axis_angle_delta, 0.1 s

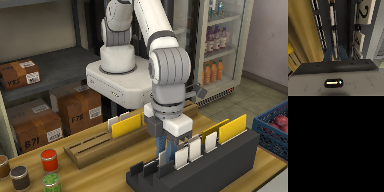R 384 586 99, 1 0 -100, 11 99 0, 24. Base. Camera 787 950 558, -59 -64 -49, -73 68 -1

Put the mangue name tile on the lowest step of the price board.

position: -0.1 -0.4 2.1
base: 0.0 0.0 0.0
